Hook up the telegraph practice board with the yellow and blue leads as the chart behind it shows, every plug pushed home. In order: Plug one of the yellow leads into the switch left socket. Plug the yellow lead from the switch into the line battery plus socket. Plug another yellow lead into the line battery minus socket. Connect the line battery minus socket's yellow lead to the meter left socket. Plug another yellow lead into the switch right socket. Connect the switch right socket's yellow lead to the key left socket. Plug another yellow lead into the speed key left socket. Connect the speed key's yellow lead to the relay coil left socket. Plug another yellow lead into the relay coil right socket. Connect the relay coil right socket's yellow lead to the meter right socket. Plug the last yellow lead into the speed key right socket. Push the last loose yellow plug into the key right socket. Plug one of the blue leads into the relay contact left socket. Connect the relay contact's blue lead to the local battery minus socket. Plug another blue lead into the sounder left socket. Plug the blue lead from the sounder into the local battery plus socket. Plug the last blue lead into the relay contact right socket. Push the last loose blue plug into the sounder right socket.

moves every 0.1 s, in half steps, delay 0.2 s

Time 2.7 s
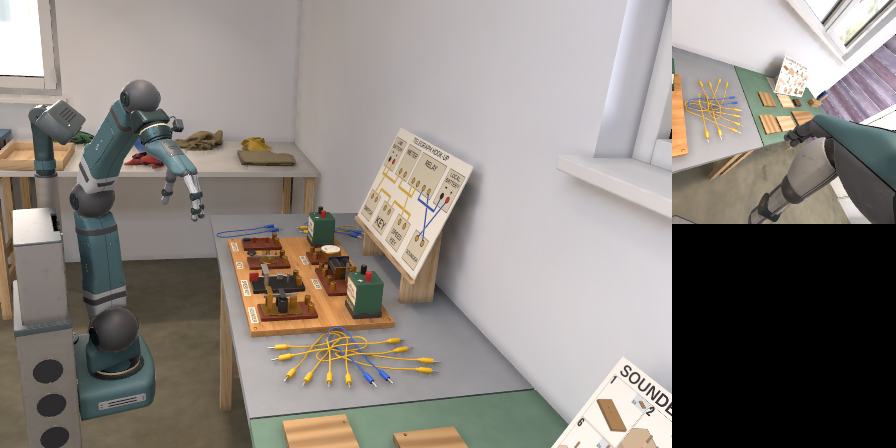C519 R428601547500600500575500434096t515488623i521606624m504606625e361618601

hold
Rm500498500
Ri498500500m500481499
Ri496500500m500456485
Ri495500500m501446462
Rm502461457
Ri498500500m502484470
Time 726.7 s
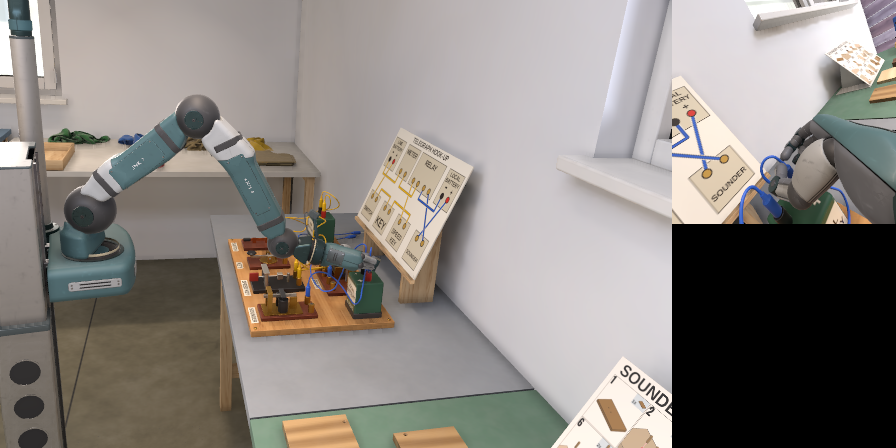C519 R536646601573529562565500424000t518535607i519557608m507544574e428561588

Rt502515492i503488491m500500498
Rt503523486i505482485m500500497
Rt503523486i505481485m500500497
Ri505480485m500500497
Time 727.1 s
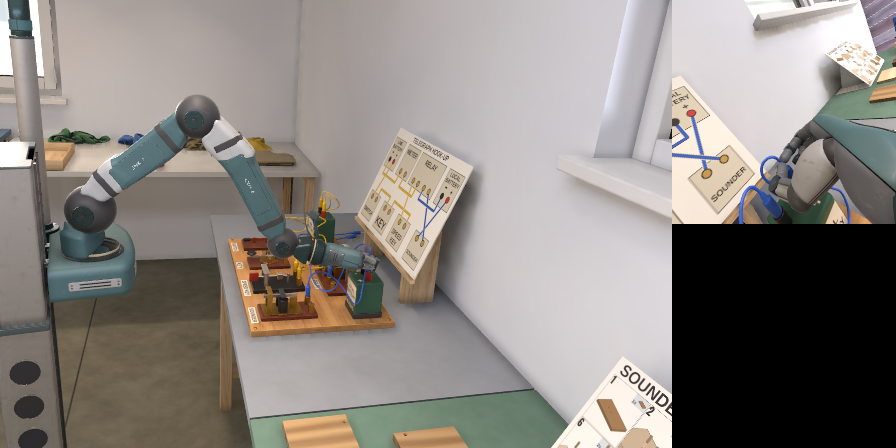C519 R536646601573529562565500424000t518536605i519552607m507544573e428561588

Rt502519488i504482487m500500497
Rt503521486i505479484m500500497
Rt503522485m500500497
Rm500500497
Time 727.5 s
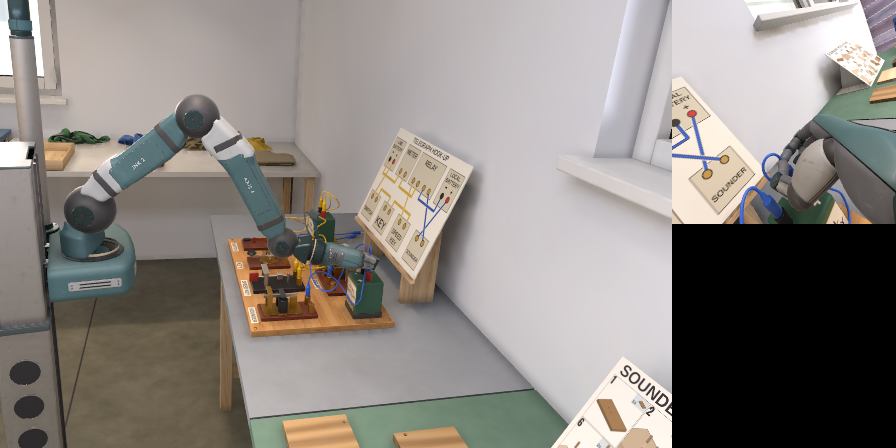C519 R536646601573529562565500424000t518539605i519552607m507544569e428561588

Rt503523485i505479483m500500497
R500508500
R500512500m500501498
R500516500
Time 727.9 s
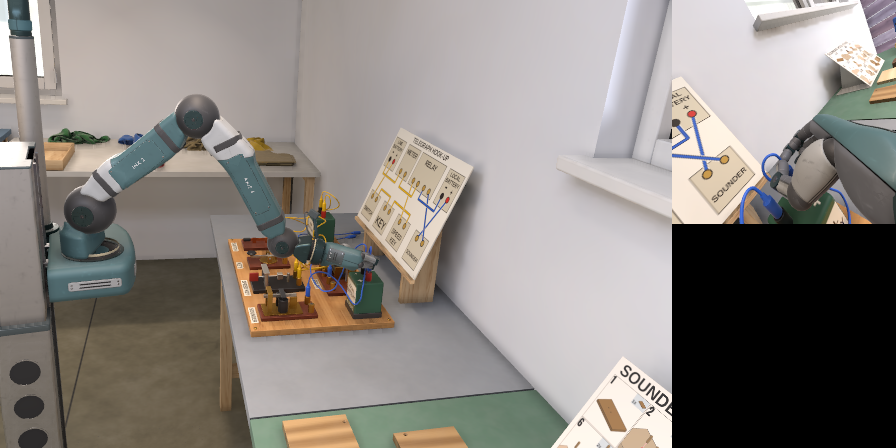C519 R536646601573529562565500424000t518539605i519552607m507544565e428561588

R498518501
R498522501
R498524501
R501526502
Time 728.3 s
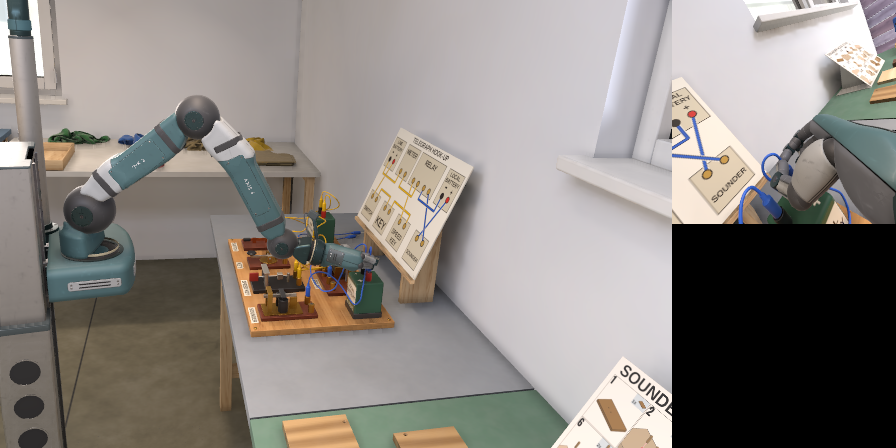C519 R535646601573528562565499424000t518539605i519552607m507545564e429561588

R501528502
R498524501
R498526501
R498528501
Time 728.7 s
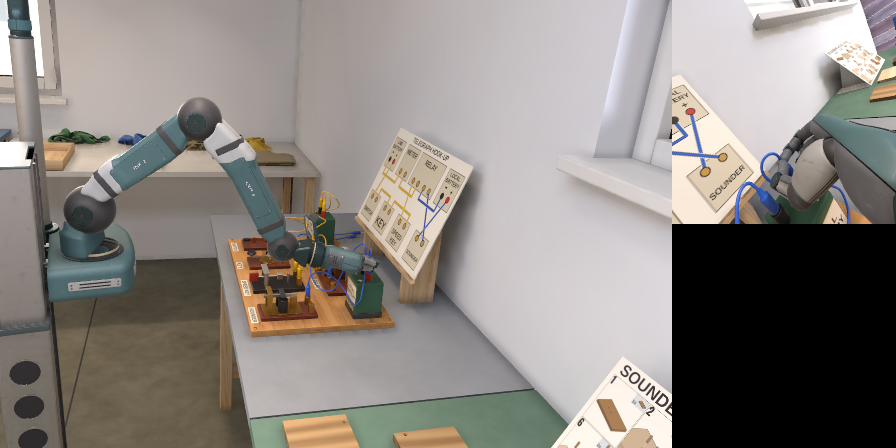C519 R536648601573528562565499424000t518539605i519552607m507545564e430563588

hold
hold
R497518499
R496510497
R497504499
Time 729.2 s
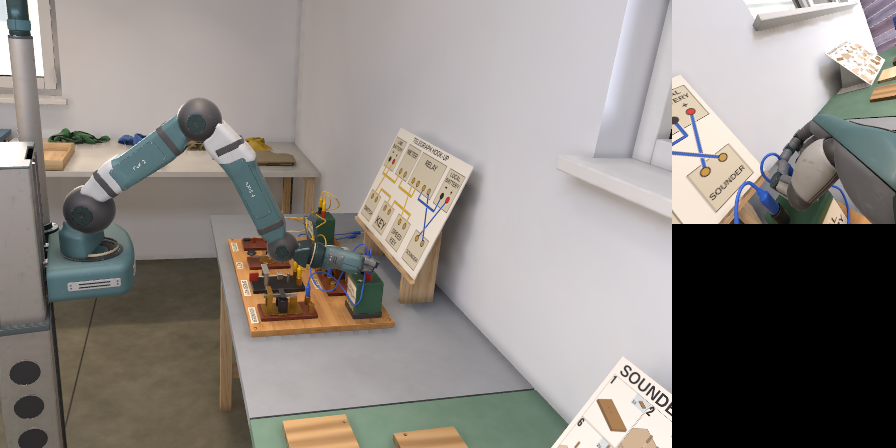C519 R536648601573528562565499424000t519539605i519552607m507545564e430563588

R497498499
R499498498
R499500498
Rt503523484i505478482m500500499
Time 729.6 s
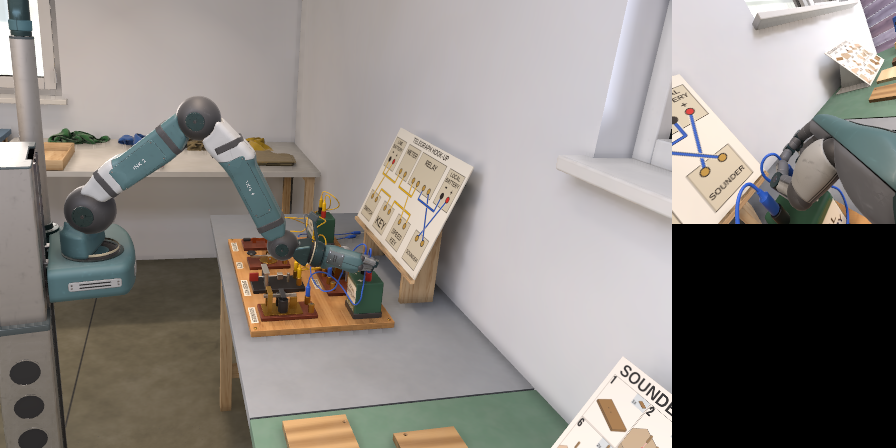C519 R535647601573529562565500424000t518539606i519552608m507545564e429562588

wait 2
Rt503520486i505481484m500500501
Rt501509494i502493493m500499505
Rt500496500i499508499m499499509
Rt499489502i498514500m499499505
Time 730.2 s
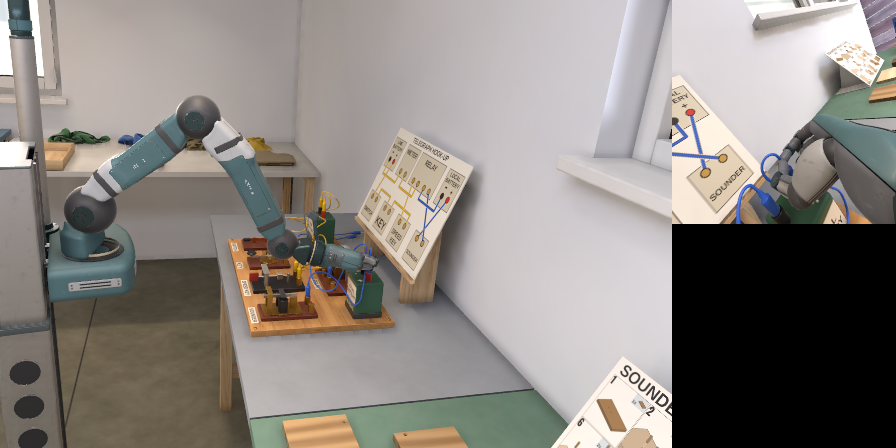C519 R535647601573529562565500424000t518539606i519552608m507545563e429562588

Rt499488503i498514500m500500502
Ri499508501m500500502
Rt500498499i500502500m500500504
Ri500499500m500500504
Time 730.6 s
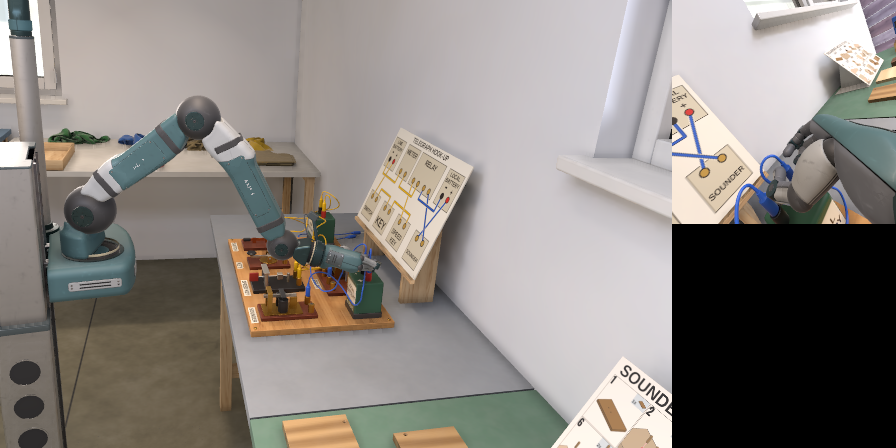C519 R535647601573529562565500424011t517529608i517566608m506543570e429562588

hold
hold
R496494497500500500500
R488484491500502500500
R480470484
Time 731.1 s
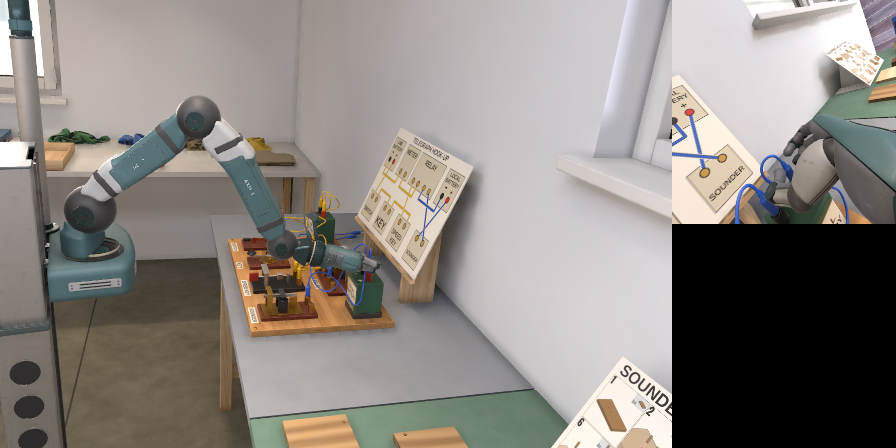C519 R535647601573529562565500424012t517528606i517566608m506543574e429562588

R475454479500504500500
R480438484
R488424491
R495422496
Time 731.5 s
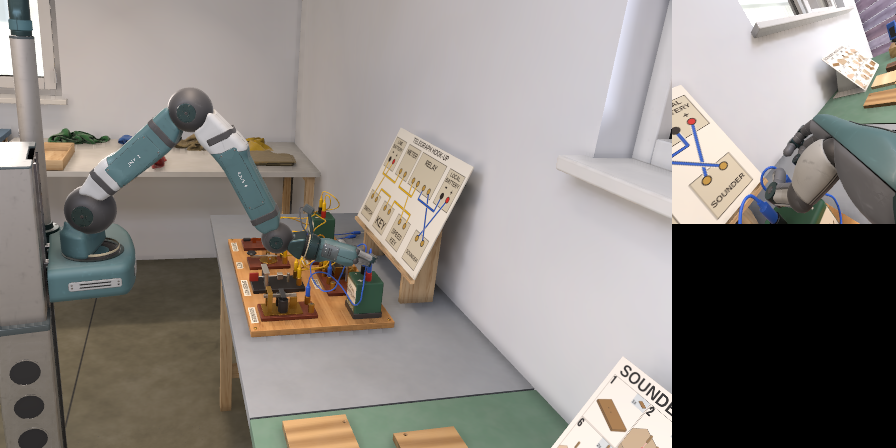C519 R532640598574529561564500423012t517528606i517566608m506543574e423556586

R498430501
R500446500
R500462500
R500478500
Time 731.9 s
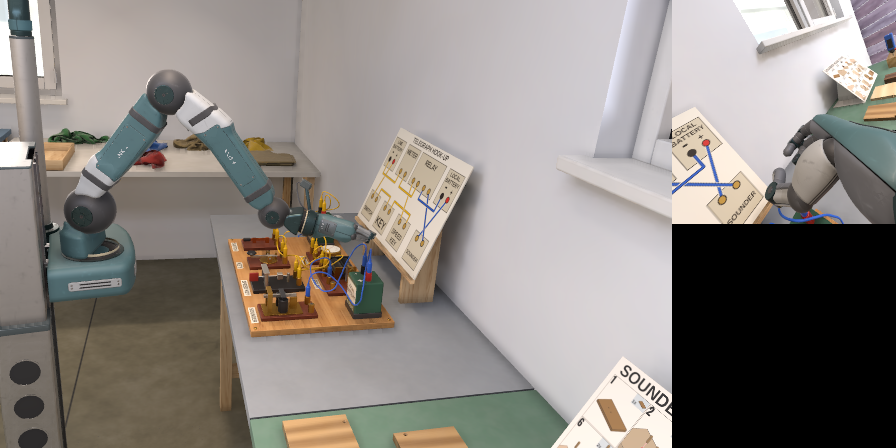C519 R530624597574529560563500422012t517528606i517566608m506543574e412548586

hold
R501498502
hold
R500500500
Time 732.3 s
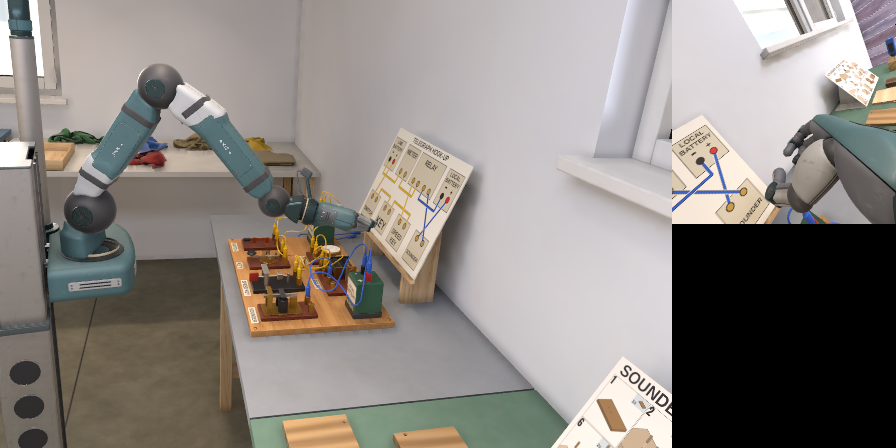C519 R530619597574529560563500422012t517528606i517566608m506543574e409546586

R498496508500498500500t500502500i500498500
R493486524500496500500t500504499i500496499m500500498
R486476546498492501500t500501500i500499500m500500501
R482468567495486503500i500501500m500500501
R478464585489482506500
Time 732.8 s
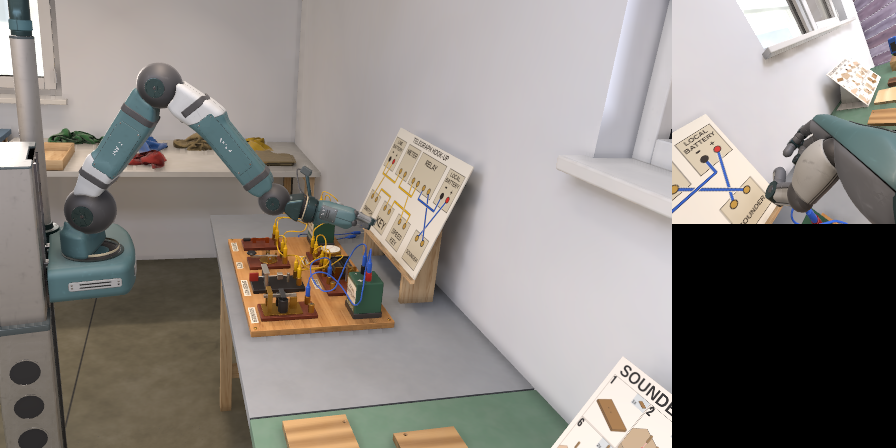C519 R529618599573529562564500423009t517530606i518564607m506543574e407545586

R474462598483478507500t500499500
R472464607479474507500
R471468609477474508500
R471474609477472508500
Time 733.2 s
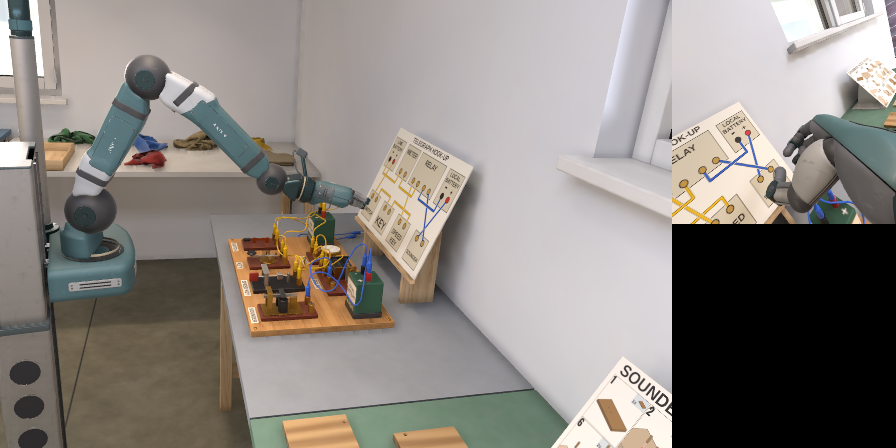C519 R524610617564537568574497432010t517529606i518565608m506543574e400541590

R471480609475472509500
R471484609474470507500
R473488610475470504500
R473494610475470504500
